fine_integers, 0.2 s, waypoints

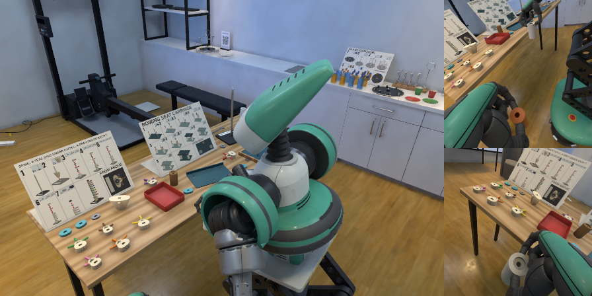R 345 -18 90, -8 32 -94, 96 27 1, 21, tips 16 21 107, 17 71 108, 7 45 63, -10 43 56, -22 42 51. L 208 401 76, -24 -25 -94, -71 71 0, 12, tips 17 -28 107, 18 -64 108, 6 -45 63, -10 -43 56, -22 -42 51. Base. Camera -272 704 940, 53 -69 -49, -79 -61 1
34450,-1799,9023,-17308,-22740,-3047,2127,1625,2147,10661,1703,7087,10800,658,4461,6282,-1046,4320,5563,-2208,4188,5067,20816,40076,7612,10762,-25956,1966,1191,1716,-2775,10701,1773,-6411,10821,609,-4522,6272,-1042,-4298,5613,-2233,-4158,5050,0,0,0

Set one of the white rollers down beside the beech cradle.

34435,-1868,9052,-17303,-22735,-3060,621,1590,3033,10283,1873,6040,10396,658,4462,6319,-1021,4283,5567,-2159,4166,5080,20798,39992,7677,10765,-25962,1953,0,1737,-3423,10319,1972,-5416,10331,611,-4450,6250,-1074,-4242,5579,-2200,-4160,5037,-260,-5603,128
